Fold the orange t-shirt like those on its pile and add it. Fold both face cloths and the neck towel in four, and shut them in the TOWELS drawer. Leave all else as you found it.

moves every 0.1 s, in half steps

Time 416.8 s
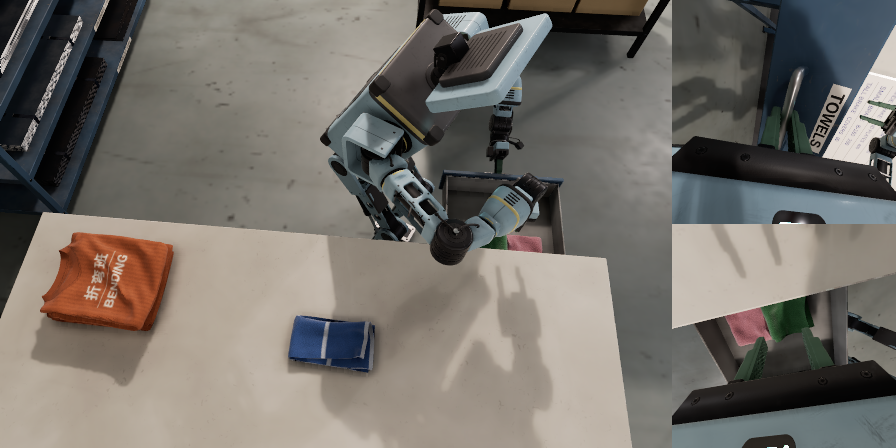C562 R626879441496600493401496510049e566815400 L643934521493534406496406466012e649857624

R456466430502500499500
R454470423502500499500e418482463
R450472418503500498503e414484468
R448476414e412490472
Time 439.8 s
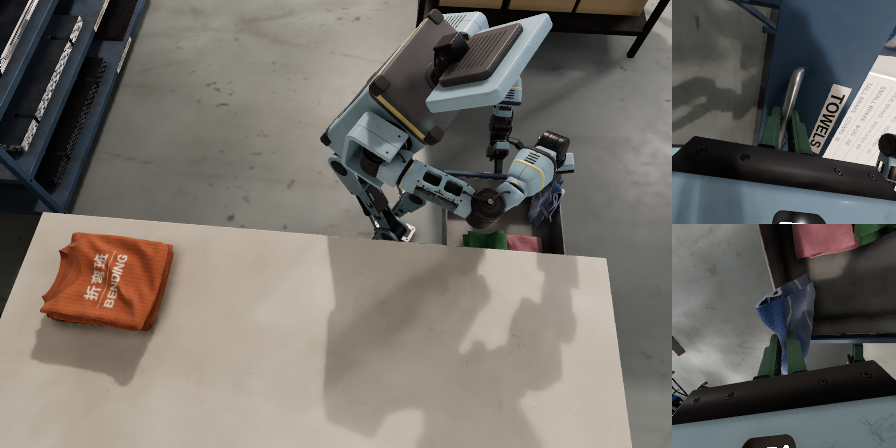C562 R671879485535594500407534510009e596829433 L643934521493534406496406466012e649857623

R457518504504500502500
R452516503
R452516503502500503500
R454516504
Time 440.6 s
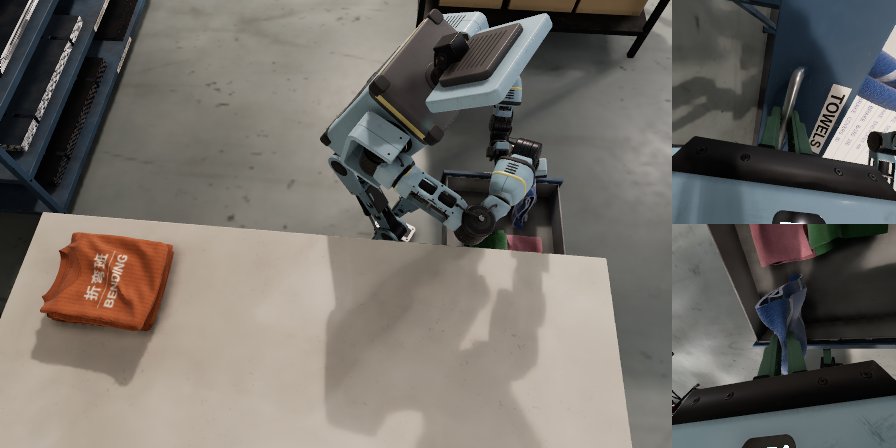C562 R652887487531595503405530510009e589835423 L643934521493534406496406466012e649857623

R457520504502500503500
R459522503503500505500
R461524502502500506500
R461524502501500504500
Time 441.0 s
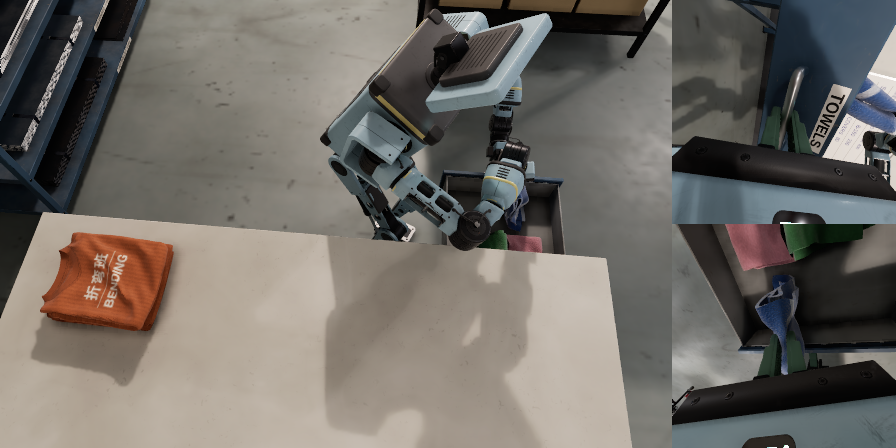C562 R643892488528596505404527510009e586838420 L643934521493534406496406466012e649857623

R463526503502500506500
R463526503503500508500
R463530503502500506500
R463532503502500506500
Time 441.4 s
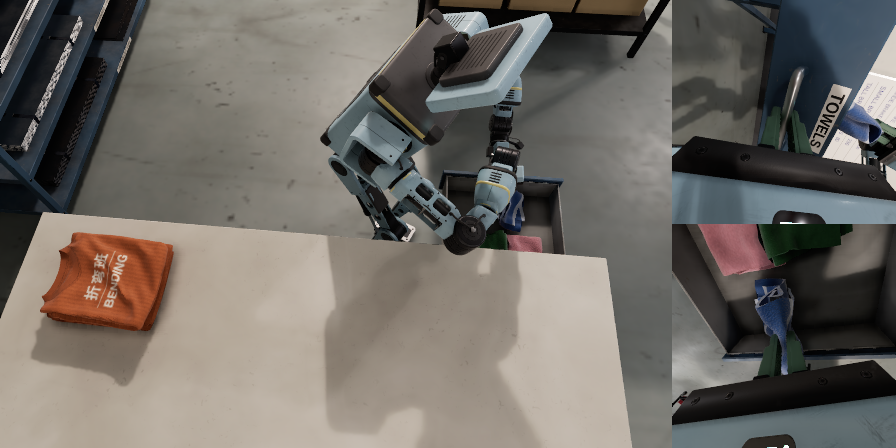C562 R635899488524597506403523511009e583842418 L643934521493534406496406466012e649857623

R464532504502500506500
R466532503503500508500
R466534503503500508500
R468534502502500506500
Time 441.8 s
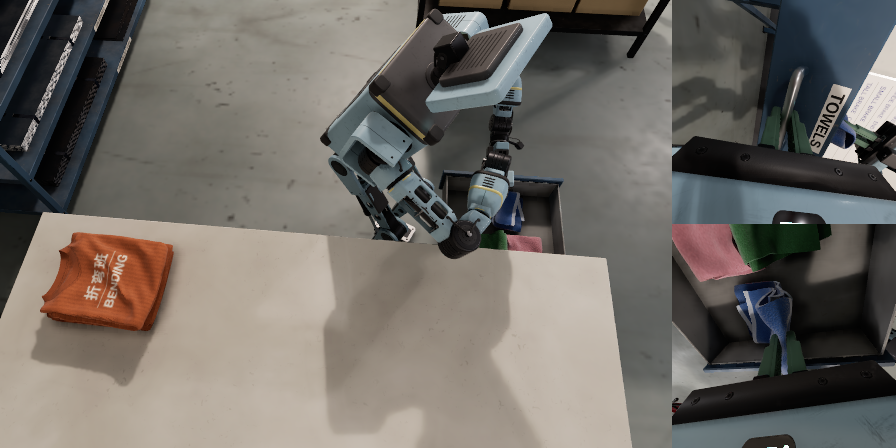C562 R628906489519598508402518511009e580847417 L643934521493534406496406466012e649857623

R471534503502498506500
R472536502502498506500
R471538503502500506500
R473536503
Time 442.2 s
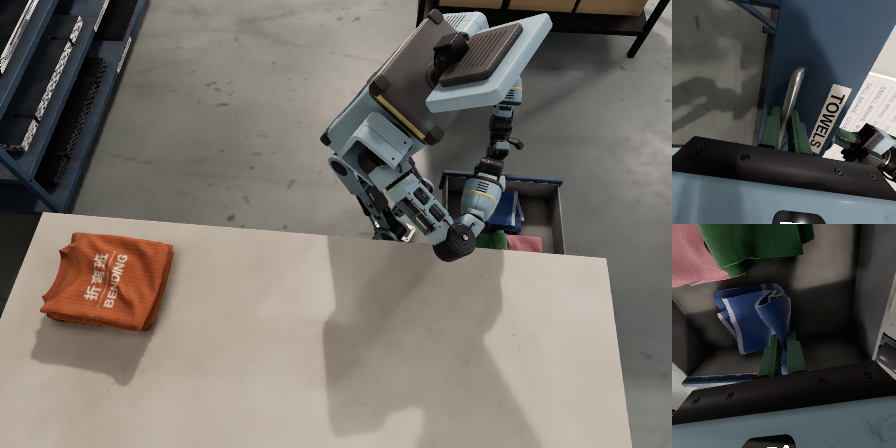C562 R622914489515598509402514510009e577851417 L643934521493534406496406466012e649857623

R475536502501500504500
R477538501501500504500
R477540501501500504500
R477540501501500504500
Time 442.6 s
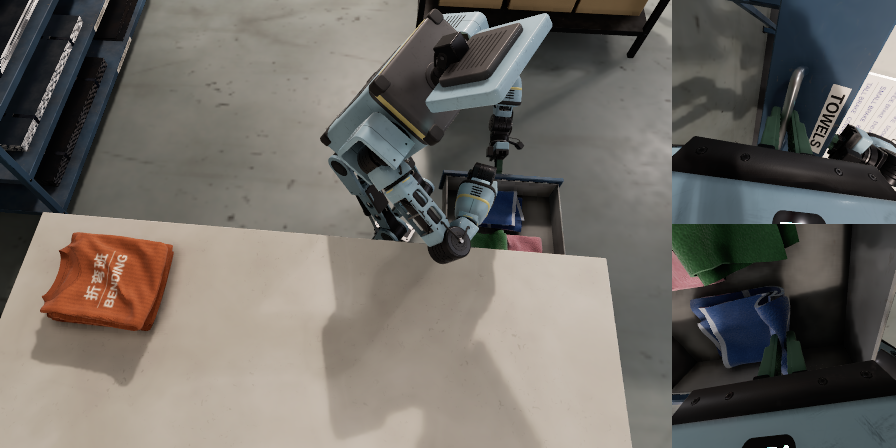C562 R617922490512599509401511510009e574856417 L643934521493534406496406466012e649857623

R478540503501500504500
R479540502501500504500
R482536502501500504500
R486532500
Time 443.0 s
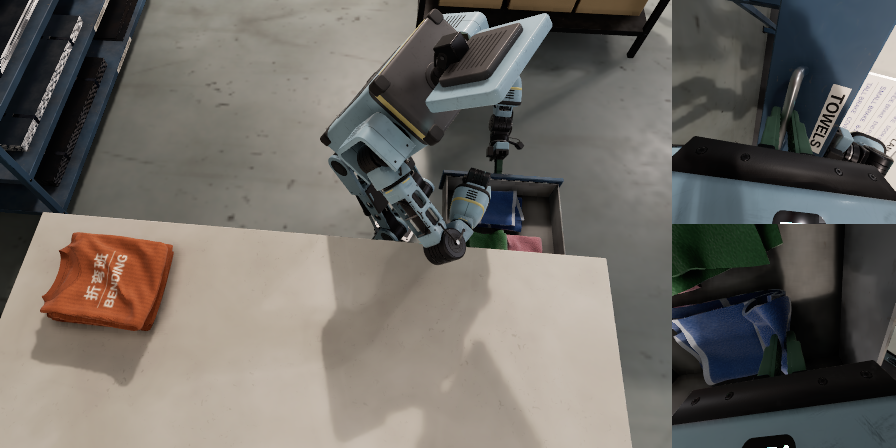C562 R613931490510599509401509510009e572860418 L643934521493534406496406466012e649857623

R490526499499500503500
R493518500
R497508502
hold
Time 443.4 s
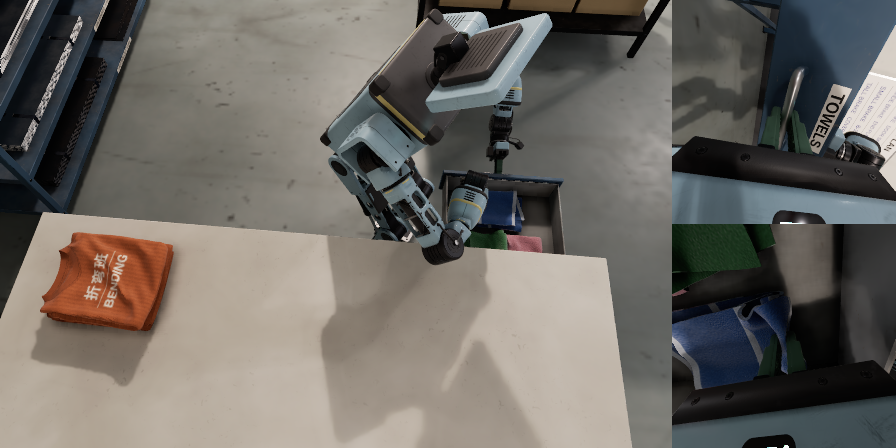C562 R612934490509599509401508510009e571862419 L643934521493534406496406466012e649857623

hold
hold
R497496499
R494494499501500502500
R492490498
